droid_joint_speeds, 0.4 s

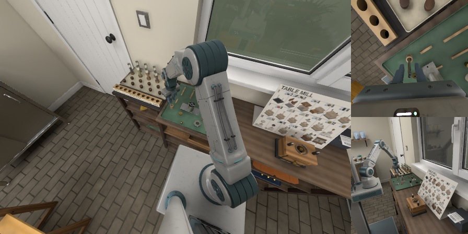R joints -44 44 0 93 0 43 -14, 462 382 101, 0 -1 -100, 85 -53 0, 28. Torso joints 539. Base. Camera -14 174 754, 47 18 -87, 35 -94 0

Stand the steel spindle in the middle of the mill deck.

[0.01, 0.11, 0.00, 0.00, -0.01, -0.11, 0.00, 0.74, 0.000, 0.000, 0.000, 0.000]
